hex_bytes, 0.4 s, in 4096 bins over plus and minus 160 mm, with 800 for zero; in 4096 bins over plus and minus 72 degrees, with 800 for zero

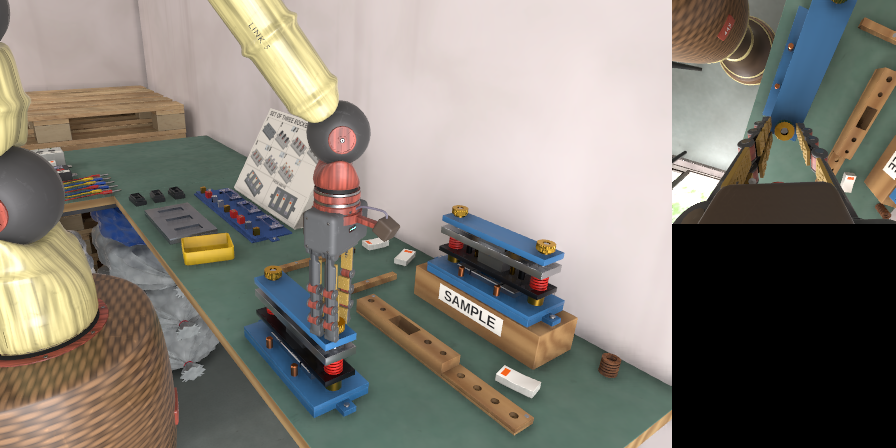R 6 421 650, 0 100 0, 55 0 84, 39. Base. Camera 570, 1 38 92, 100 -2 0

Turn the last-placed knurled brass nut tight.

80180D7FE8048005C5DAB800800800
